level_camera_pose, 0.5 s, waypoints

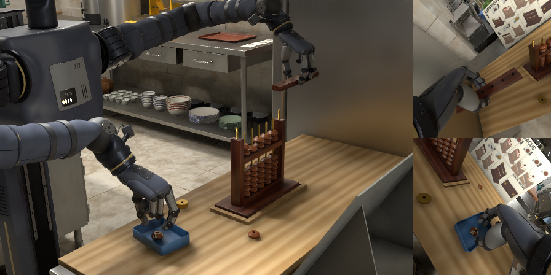R -125 552 1009, 0 100 0, 97 0 -26, 32, tips 15 23 124, 24 70 125, 6 71 125, -10 41 62, -22 40 56. L 243 356 1457, 0 100 0, -76 0 65, 23, tips 15 -27 124, 24 -65 126, 6 -65 125, -10 -43 56, -22 -42 51. Base. Camera 614, -1 34 94, 100 3 0
R469638502500600500597500474032t500500500i500500500m500500500r500500500l500500500 L561589614500600500424500565023t500500500i500500500m500500500r500500500l500500500 B500500500

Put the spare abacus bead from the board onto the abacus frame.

R485631502500600500599500485039t500496500i500504500m500504500r500499503l501500503 L561589614500600500424500565009t501484495i499508498m500507497
